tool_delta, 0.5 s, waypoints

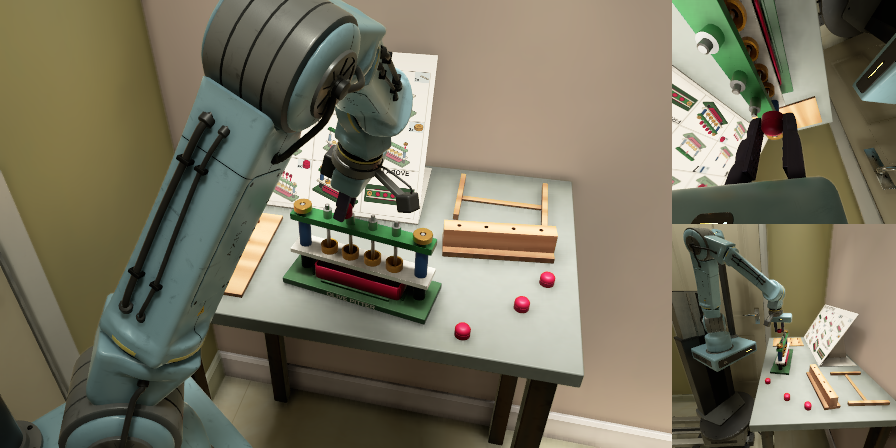R -9 559 743, -23 97 11, -43 0 -91, 23. Base. Camera 736, -2 62 79, 100 3 0

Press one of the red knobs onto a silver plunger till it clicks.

R460476506500500500487 B500500500
